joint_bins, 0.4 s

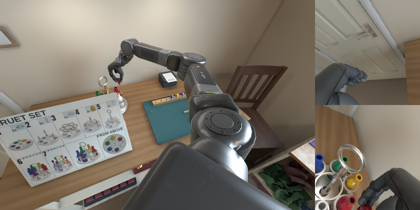R joints 79 60 -73 71 91 -57 -14, 589 -417 175, 0 1 -100, 93 36 0, 13, tips 15 30 124, 24 55 126, 6 61 125, -10 42 56, -22 42 51. L joints 97 29 -46 78 56 -108 33, 567 210 458, 0 0 -100, -100 0 0, 96, tips 15 12 123, 21 -106 124, 4 -106 125, -13 -107 122, -28 -104 102. Torso joints 313. Base. Head -54 46. Camera 53 -66 603, 39 -56 -73, -81 -59 2

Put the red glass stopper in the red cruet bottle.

130 116 128 118 124 127 127 0 128 128 128 128 128 128 128 127 128 127 129 127 128 128 128 128 128 128 129 128 128 128 255 128 128 128 128 128 128 128 128 128 128 128 128 128 128 128 128 128 128 128 128 128
